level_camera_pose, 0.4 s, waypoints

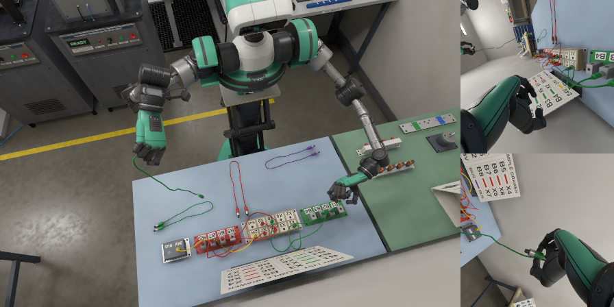R -255 600 310, -58 75 -32, 47 -1 -88, 3, tips 18 35 106, 18 60 108, 6 45 62, -10 43 56, -22 42 50. L 398 931 270, -15 51 -85, 98 -1 -18, 15, tips 17 -26 106, 17 -68 108, 6 -43 74, -10 -40 66, -21 -39 59. Base. Camera 2021, -3 88 47, 100 3 0
R436650327442575468547499412003t500500500i500500500m500500500r500500500l500500500 L600733318485551415598499482015t500500500i500500500m500500500r500500500l500500500 B500500500

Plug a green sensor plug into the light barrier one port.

R436650327442575468547499412000t500505498i501495498m500499501l501499501 Lt500501500m500500499l500500499 B500500499
